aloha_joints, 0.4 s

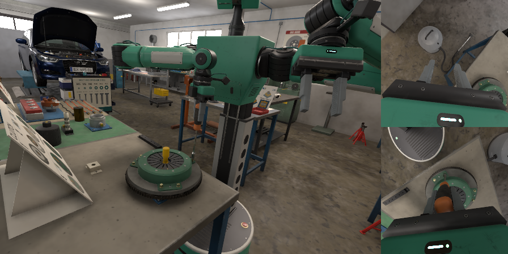R joints 86 8 -88 115 -93 93 -47, 384 77 249, 0 0 -100, 43 90 0, 29. L joints 64 81 -45 126 71 -97 -116, 502 456 384, 43 21 -88, 42 -91 0, 45. Torso joints 730. Base. Camera 948 489 445, -74 -59 -33, -64 76 9
[1.123, 1.413, -0.780, 2.198, 1.247, -1.693, -2.030, 0.41, 1.504, 0.137, -1.543, 2.006, -1.629, 1.619, -0.825, 0.26, 0.730, 0.000, 0.000, 0.000]

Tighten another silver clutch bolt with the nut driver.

[1.123, 1.413, -0.779, 2.198, 1.247, -1.693, -2.030, 0.41, 1.521, 0.143, -1.558, 2.009, -1.618, 1.609, -1.678, 0.00, 0.730, 0.000, 0.000, 0.000]
